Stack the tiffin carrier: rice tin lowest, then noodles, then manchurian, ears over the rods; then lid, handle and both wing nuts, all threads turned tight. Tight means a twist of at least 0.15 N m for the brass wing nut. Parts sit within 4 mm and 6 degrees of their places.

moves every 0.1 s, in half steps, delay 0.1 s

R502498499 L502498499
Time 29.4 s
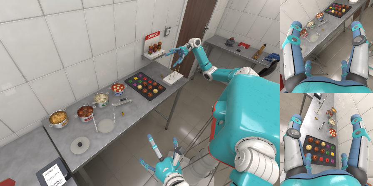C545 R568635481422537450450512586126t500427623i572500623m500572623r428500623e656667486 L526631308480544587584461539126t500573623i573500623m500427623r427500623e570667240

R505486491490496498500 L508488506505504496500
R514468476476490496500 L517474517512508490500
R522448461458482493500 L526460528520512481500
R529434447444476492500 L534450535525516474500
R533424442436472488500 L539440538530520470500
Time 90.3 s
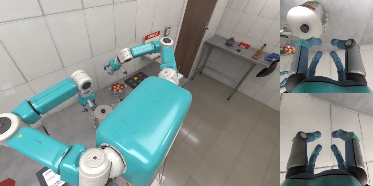C545 R454657466439574529422452459037t500475623i525500623m500525623r475500623e551614483 L437655376489598517480515403034t500523623i524500623m500476623r476500623e398612310

R524556454492542491500 L399492456528502518500
R527562447492548491500 L401492455528504518500
R528564446491550489500 L401492455526502520500
R529562447490548490500 L405492456525502518500
R526556453491544492500 L416494460523502515500
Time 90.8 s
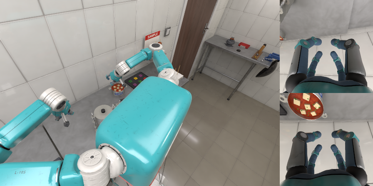C545 R461673454460581543410457495037t500475623i525500623m500525623r475500623e534626482 L409653363473587541474535410034t500523623i524500623m500476623r476500623e396616275

R521546462494536492500 L432494468519502513500
R516534472495526494500e462524485 L450494477515500509500
R509518485497514497500e482508494 L474496487508500504500
Re493500498 L493496495503500503500
hold
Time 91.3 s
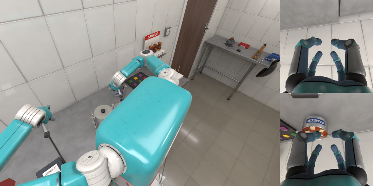C545 R466684445478585547410463524037t500475623i525500623m500525623r475500623e522635478 L392652356466577554469545417034t500523623i524500623m500476623r476500623e402618255

L503498500
R502496499
hold
hold
L503498500
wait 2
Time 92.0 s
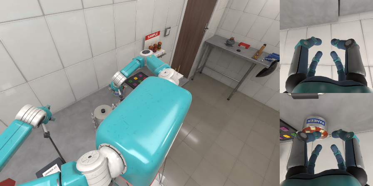C545 R466684445478585547410463524037t500475623i525500623m500525623r475500623e521635478 L392652356465577554469545416034t500523623i524500623m500476623r476500623e402618255

hold
B496500501
B483500504
L505496496 B468500506
B457501501
B454502503
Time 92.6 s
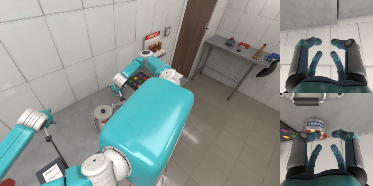C545 R469685441477585547410464522037t500475623i525500623m500525623r475500623e525635474 L398653350465577553471545416034t500523623i524500623m500476623r476500623e410618249

B459502506
B470502507
B486502505
hold
hold
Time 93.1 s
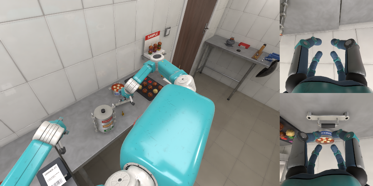C545 R485684430476585547410463521037t500475623i525500623m500525623r475500623e539635465 L414652339464576553471545416034t500523623i524500623m500476623r476500623e426618239

hold
R506494495
hold
hold
hold
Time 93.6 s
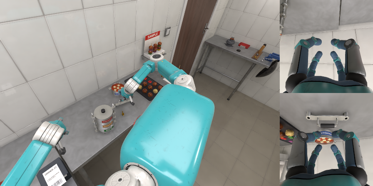C545 R485684430476585547409463521037t500475623i525500623m500525623r475500623e538635465 L414652339463576553471545415034t500523623i524500623m500476623r476500623e427618238

hold
hold
R501514502 Lt500496500i495500500m500505500r505500500 B500500500
R497530505500502500500 Lt500495500i494500500m500506500
R497540505 Lt500495500r506500500
